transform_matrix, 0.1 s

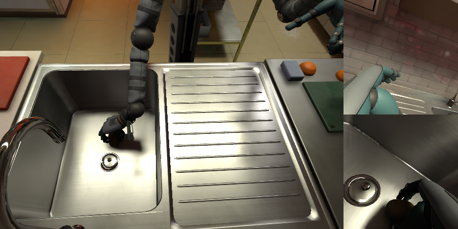R 329 -518 594, 6 -6 -100, -34 -94 4, 43, tips 16 19 124, 24 76 125, 6 79 125, -10 43 56, -22 42 51. L 503 16 1121, 16 -88 -45, -96 -3 -29, 96, tips 15 12 123, 21 -106 124, 4 -106 125, -13 -107 122, -28 -104 102. Camera 760 -466 1410, -48 24 -85, 38 92 5
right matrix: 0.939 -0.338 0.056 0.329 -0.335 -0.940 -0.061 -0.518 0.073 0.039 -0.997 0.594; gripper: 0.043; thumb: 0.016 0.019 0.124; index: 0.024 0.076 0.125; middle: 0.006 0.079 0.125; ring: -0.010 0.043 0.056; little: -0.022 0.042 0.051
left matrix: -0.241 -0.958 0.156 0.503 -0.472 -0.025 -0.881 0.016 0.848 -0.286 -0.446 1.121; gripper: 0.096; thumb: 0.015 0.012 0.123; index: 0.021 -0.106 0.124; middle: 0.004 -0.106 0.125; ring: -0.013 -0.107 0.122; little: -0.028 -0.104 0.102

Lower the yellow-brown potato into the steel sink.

right matrix: 0.940 -0.337 0.054 0.329 -0.334 -0.941 -0.058 -0.517 0.070 0.037 -0.997 0.594; gripper: 0.029; thumb: 0.016 0.039 0.120; index: 0.023 0.066 0.124; middle: 0.006 0.069 0.123; ring: -0.011 0.043 0.056; little: -0.021 0.042 0.051
left matrix: -0.241 -0.958 0.157 0.503 -0.471 -0.025 -0.882 0.016 0.848 -0.287 -0.445 1.121
